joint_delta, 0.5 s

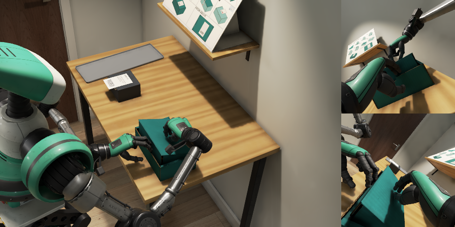R joints 37 36 -15 95 97 -76 -57, 521 -137 123, 10 45 -89, 19 87 46, 3, tips 15 39 124, 23 57 125, 6 57 125, -10 40 66, -21 39 60. L joints 54 23 -96 119 -43 -78 95, 418 -112 78, 68 -33 -65, -65 14 -75, 39, tips 15 -20 124, 24 -73 125, 6 -75 126, -10 -40 66, -21 -39 60. Torso joints 227. Base. Camera -249 -992 1255, 50 56 -66, 75 -66 2

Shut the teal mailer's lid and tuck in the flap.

R496500499500500500500509t506491502i500500500m500500501r500501500l500500501 L503500487498479493512492t500492499i500503500m500504499r500500500l500500499 B500500500
